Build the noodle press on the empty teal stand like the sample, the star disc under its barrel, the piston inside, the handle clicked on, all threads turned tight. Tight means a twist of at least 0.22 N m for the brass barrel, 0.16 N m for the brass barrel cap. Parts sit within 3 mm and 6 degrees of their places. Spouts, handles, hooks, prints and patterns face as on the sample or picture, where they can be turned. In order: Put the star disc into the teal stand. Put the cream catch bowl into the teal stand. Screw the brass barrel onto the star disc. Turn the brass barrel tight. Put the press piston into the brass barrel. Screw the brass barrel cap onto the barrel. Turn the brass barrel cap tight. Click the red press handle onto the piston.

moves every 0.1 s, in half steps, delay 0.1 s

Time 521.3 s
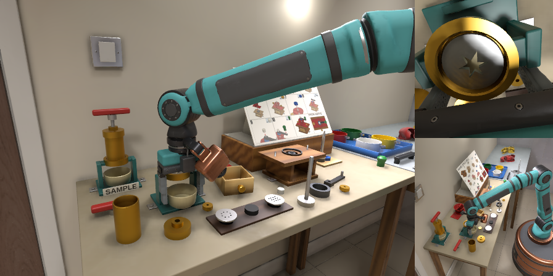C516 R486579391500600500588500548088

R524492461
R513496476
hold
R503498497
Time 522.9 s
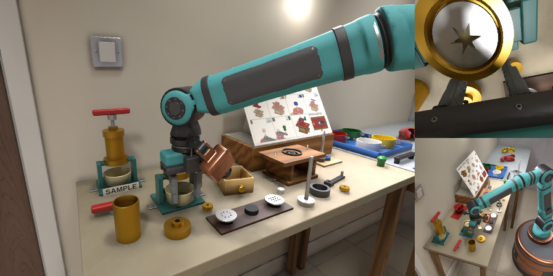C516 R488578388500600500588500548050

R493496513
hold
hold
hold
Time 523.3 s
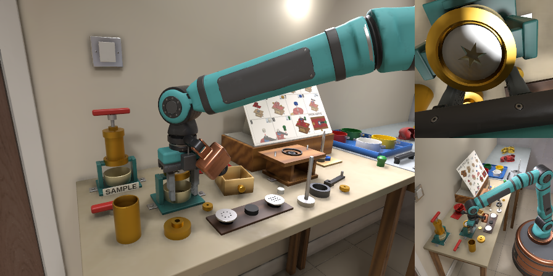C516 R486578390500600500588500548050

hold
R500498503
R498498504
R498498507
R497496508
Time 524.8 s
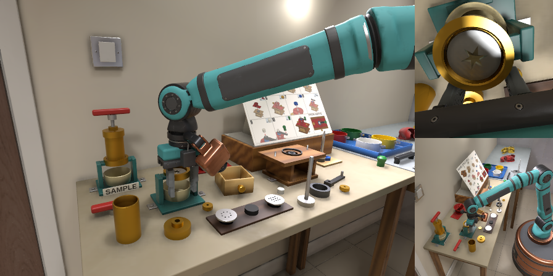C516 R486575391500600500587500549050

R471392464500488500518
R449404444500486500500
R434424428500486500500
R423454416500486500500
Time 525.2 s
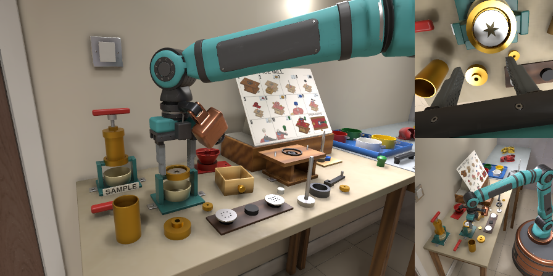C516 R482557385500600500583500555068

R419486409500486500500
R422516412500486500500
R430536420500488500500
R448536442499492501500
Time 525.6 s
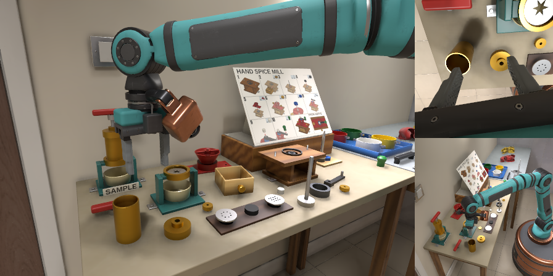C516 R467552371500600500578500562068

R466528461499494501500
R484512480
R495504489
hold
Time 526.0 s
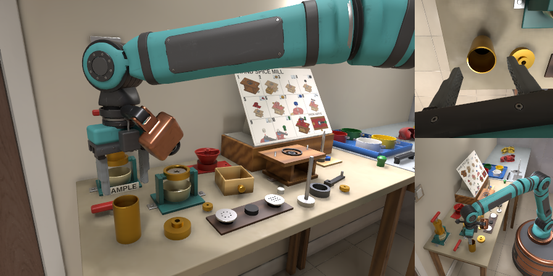C516 R459558363500600500576500565068

hold
hold
R501512499
R501528499
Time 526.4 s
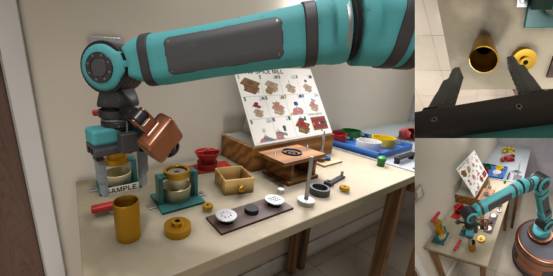C516 R459558362500600500576500565068

R501550499
R501562499
R501558499
R503544497
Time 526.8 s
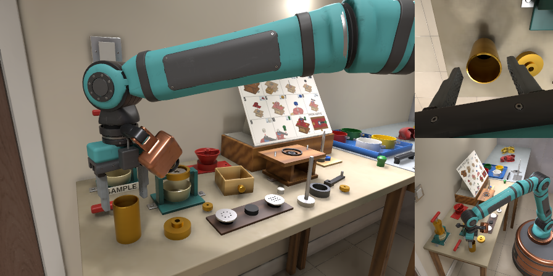C516 R459568362500600500576500565068

R504522499
R501508499
R501500499
R501498499
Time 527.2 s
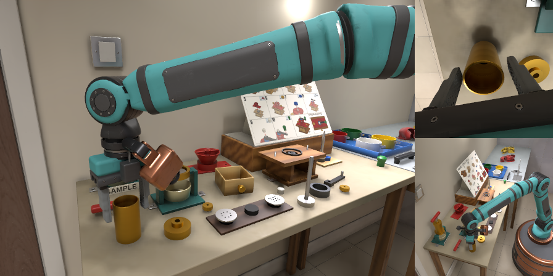C516 R459572362500600500576500565068

R501498499500500500460
R501496499500500500460
R501496499500500500460
R501496499500500500460
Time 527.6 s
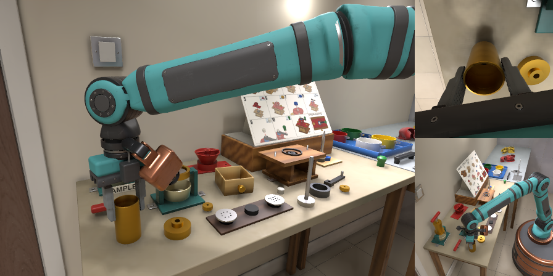C516 R459572362500600500576500565051

R503496497500500500490
R503496497500500500490
R503490497500498500490
R501476499
R503450500501496501500
R504418504501492501500
R514394517500490500500
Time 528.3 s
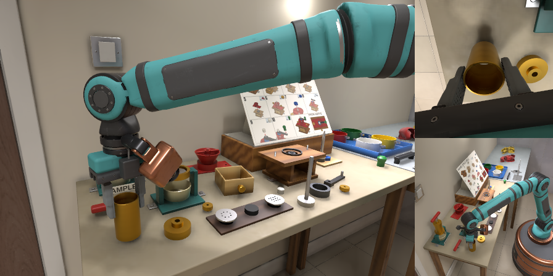C516 R459570362500600500575500566051

R523386536500488500500
R538400560500488500500
R550424582501486501500
R558446599500486500500
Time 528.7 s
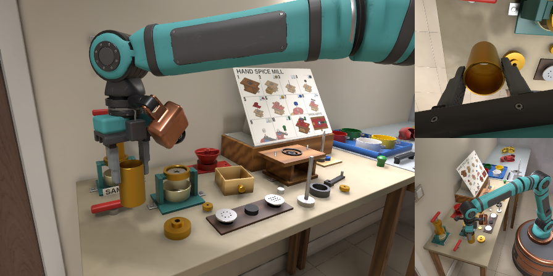C516 R463552368500600500570500571051

R565464606500486500500
R562474606500488500500
R561480602503488500500
R553482588503490500500
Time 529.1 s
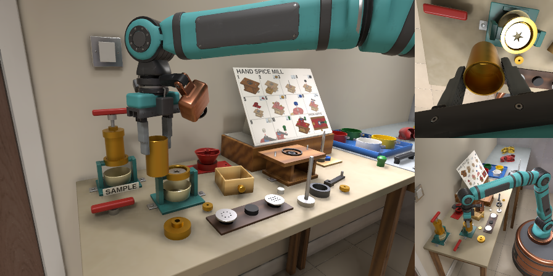C516 R473545386500600499564501577051

R541484563
R524488537500496500500
R512492516
hold
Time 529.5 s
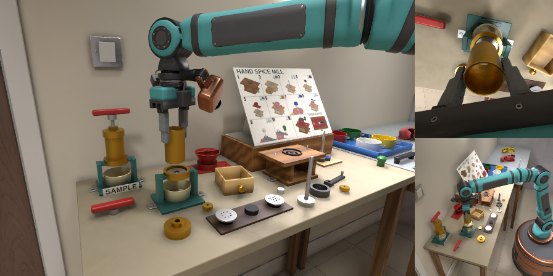C516 R481543399499600500560500580051

R503496500
hold
hold
R503506497
R503518497
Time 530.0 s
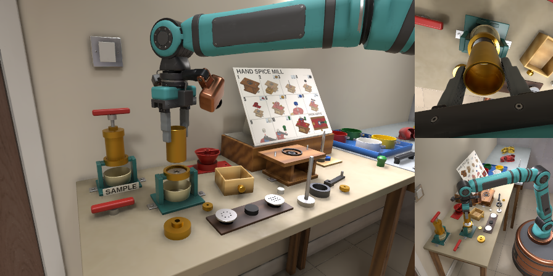C516 R481543400500600500560500580051

R501530499
R500532497
R501526499
R503518497
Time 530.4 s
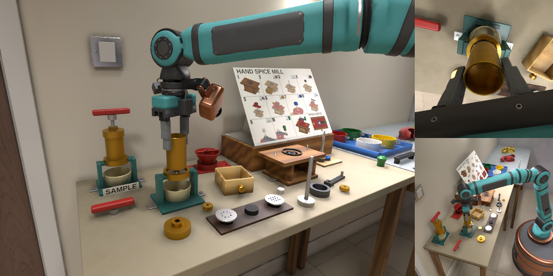C516 R481549400500600500560501580051

R501506499
R501502499500508500500
R501502499500546500500
R501502499500592500500
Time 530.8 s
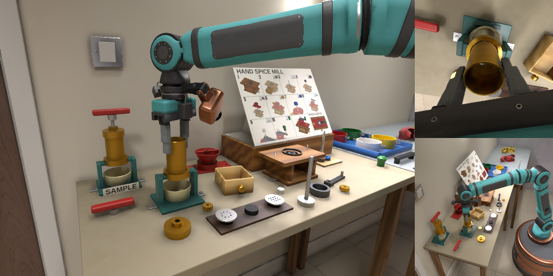C516 R481550400500600500562500578051

R501500499500624500500
R501500499500634500500
R501500499500636500500
R501500499500638500500
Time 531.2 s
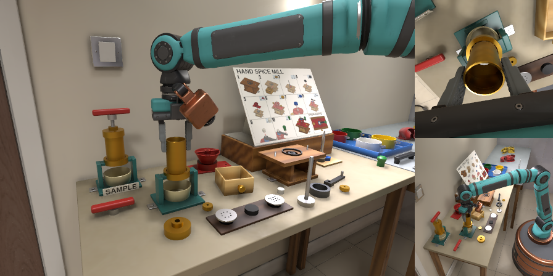C516 R481550400500600500598500518051

R501500499500638500500
R501500499500638500500
R501500499500638500500
R499500499499638501500
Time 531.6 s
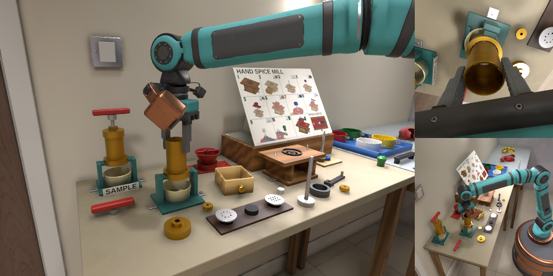C516 R481550400500600500573500431051

R499500499499638501500
R499500499499638501500
R499500499499638501500
R499500499501638501500
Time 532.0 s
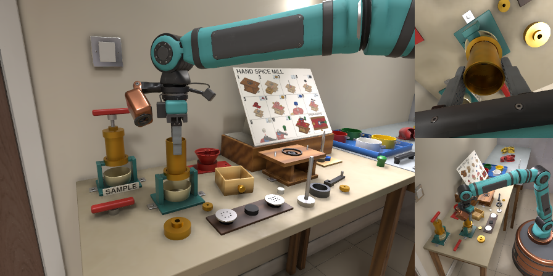C516 R481550399500600500508500400051

R499500501501636501500
R499500501501636501500
R499500501501638501500
R499500501501638501500
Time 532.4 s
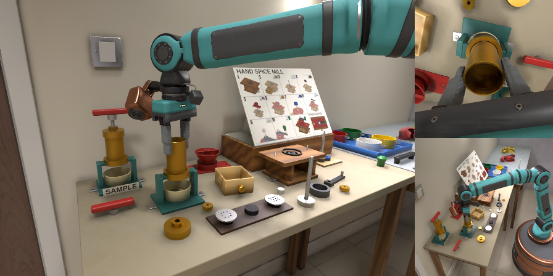C516 R481550399500600500432500427051

R499500501501638501500
R499500501501638501500
R500500503501638501500
R500500503501638501500
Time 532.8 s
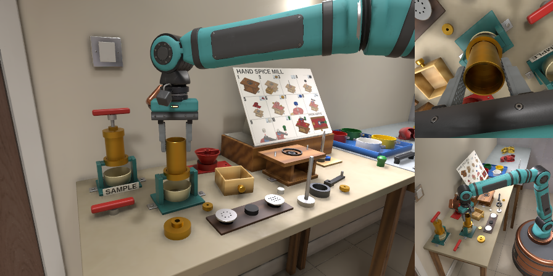C516 R481550399500600500400500502051

R500498503500638500500
R501498501500638500500
R501498501500638500500
R501498501500638500500
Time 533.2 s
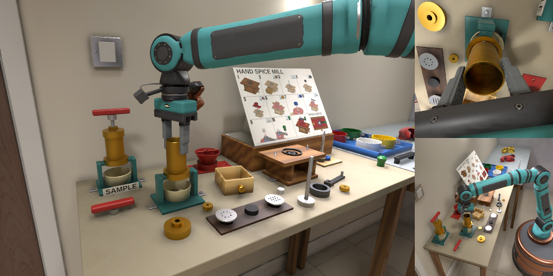C516 R481550399500600500443500582051

R501498501500638500500
R501498501500630500500
R503498500500590500500
R503498500500546500500
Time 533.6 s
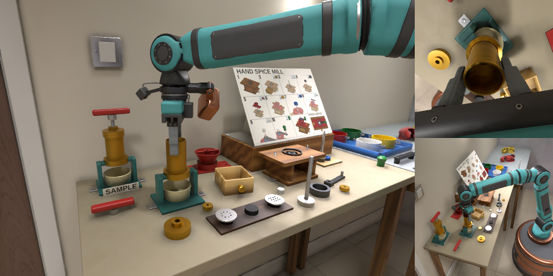C516 R481550399500600500509500600051

hold
hold
hold
R503500500500500500510
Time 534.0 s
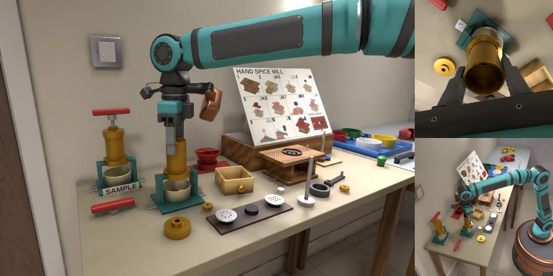C516 R481550399500600500521500598051

R503500500500500500508
hold
hold
R501496499500494500500
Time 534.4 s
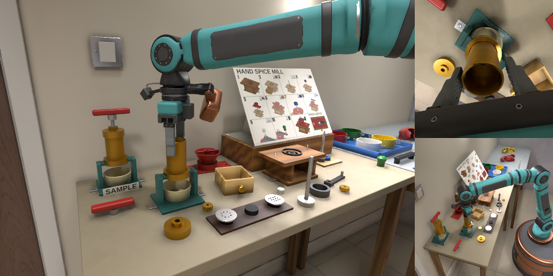C516 R481551400500600500521500598061

R501496499500456500500
R501498499500412500500
R503498497501378501500
R503498497501368501500
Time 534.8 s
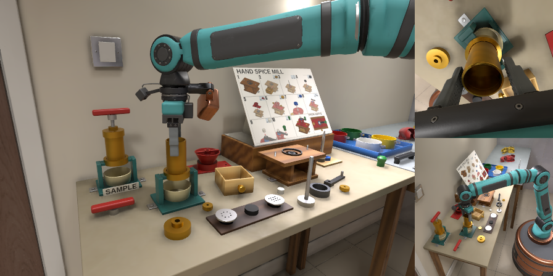C516 R481551400500600500489500599059

R503496497501366501500
R501496499501366499500
R501496499501366499500
R501498499500366500500
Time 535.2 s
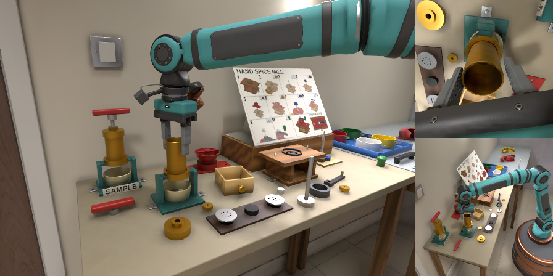C516 R481551400500600500420500559059

R503496497501366501500
R504496499500364503500
R503496497501364501500
R501498499500366500500
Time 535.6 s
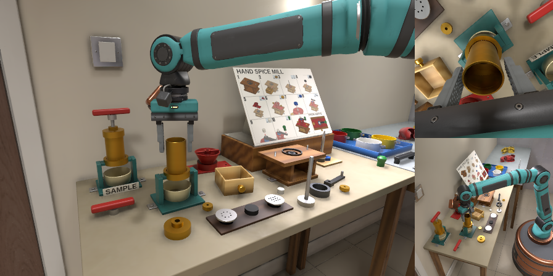C516 R481551400500600500402500481059

R501498499500366500500
R501498499500366500500
R503496500500366500500
R501496499500366500500
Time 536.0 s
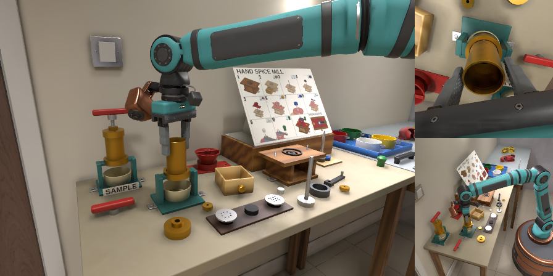C516 R481551400500600500456500410059

R501496499500366500500
R501498499500366500500
R503496497500366500500
R503496497500366500500
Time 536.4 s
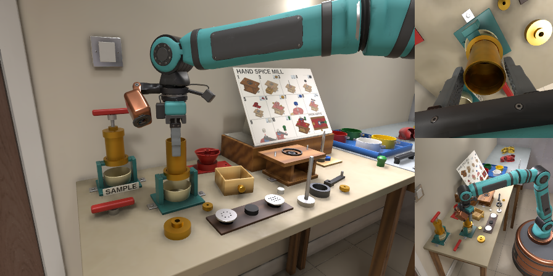C516 R481551400500600500526500404059

R503496497500366500500
R501498499500372500500
R503498500500404500500
R503498500500440500500
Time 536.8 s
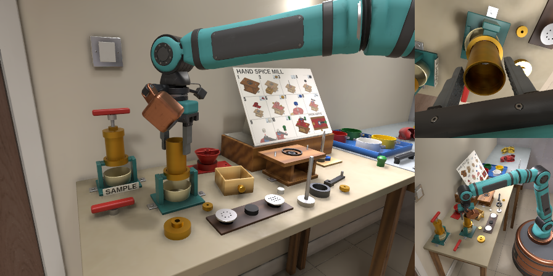C516 R481551400499600500588501452059

hold
hold
hold
R501496499500500500460
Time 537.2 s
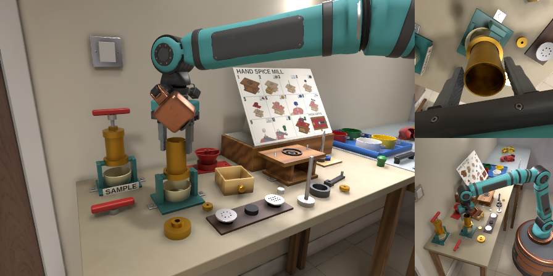C516 R481551400499600500595501468059

R501496499500500500460
R501496499500500500460
R500496497500500500490
R500496497500508500490
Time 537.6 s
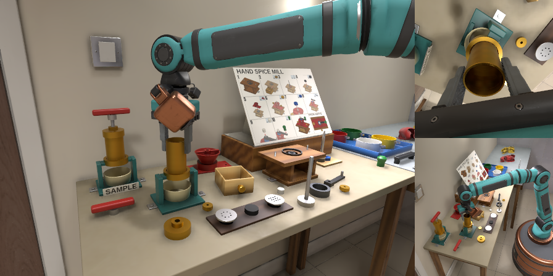C516 R481551400500600500595500468052

R500496497500546500490
R500496497500590500500
R500496497500624500500
R499496499500636500500
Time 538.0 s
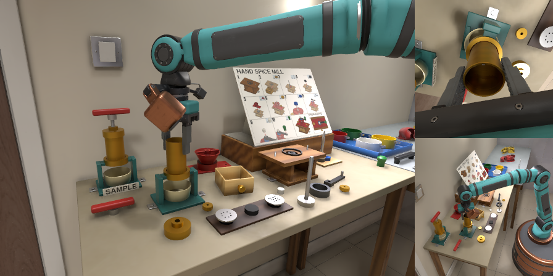C516 R481551400500600500579500439052

R499496499500638500500
R499496499500638500500
R499496499500638500500
R497496500500638500500
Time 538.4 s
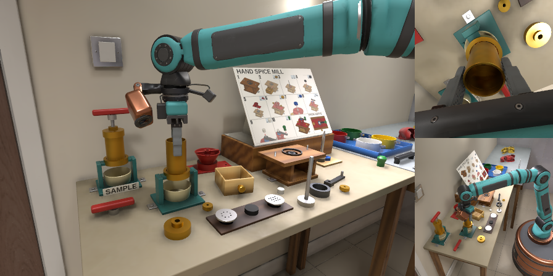C516 R481551399500600500508500400052

R497496500500638500500
R499496501501638501500
R499496501501638501500
R499496501501638501500
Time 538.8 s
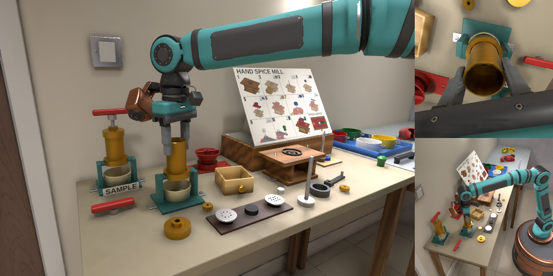C516 R481551399500600500424500435052

R499496501501638501500
R499496501501638501500
R500496503501638501500
R500496503501638501500
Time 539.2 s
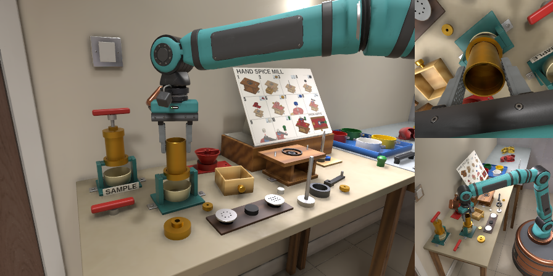C516 R481551399500600499400500502052

R500496503501638501500
R501496501500638500500
R501496501500638500500
R501496501500638500500
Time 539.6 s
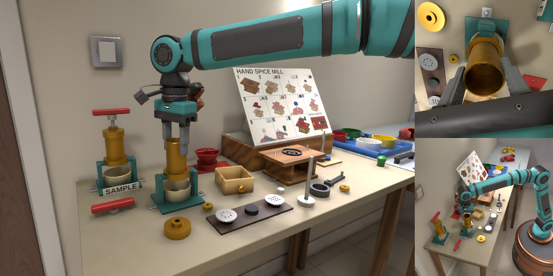C516 R481551399500600500443500582052

R501496501500638500500
R501494501500630500500
R503494500500592500500
hold
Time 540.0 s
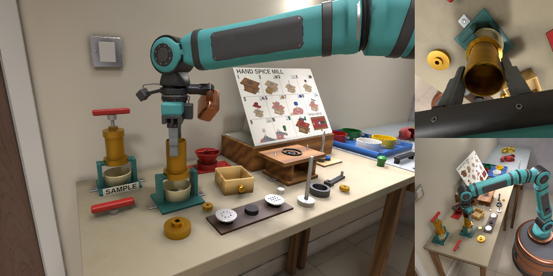C516 R481551399499600500515500599052

R503494500
hold
hold
R503494500500502500510
R503494500500502500508
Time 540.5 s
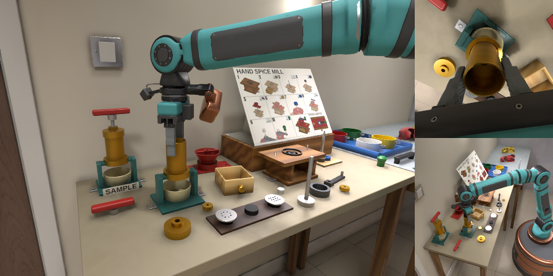C516 R481551399500600500521500598052

hold
hold
R501498499500474500500
R501498499500430500500
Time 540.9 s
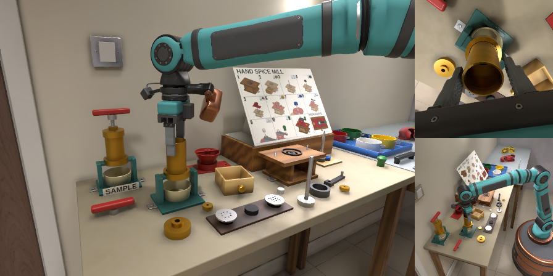C516 R481551400500600500522500598060

R503498497500392500500
R503496497500372500500
R503496497501368501500
R501496499501366501500
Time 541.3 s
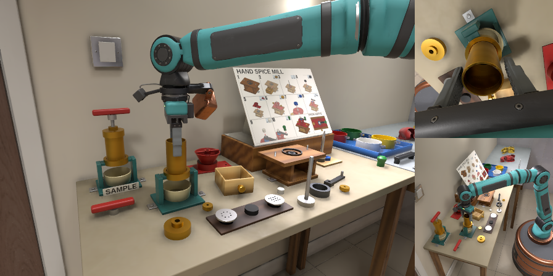C516 R481551400500600499469501595060

R501498499501366501500
R501498499501366501500
R501498499501366501500
R504496499500366500500
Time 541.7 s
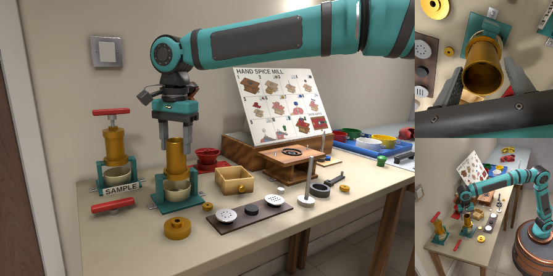C516 R481551400500600500405500532060

R504496499500364500500
R501496499500364500500
R501496499501366501500
R501496499501366501500
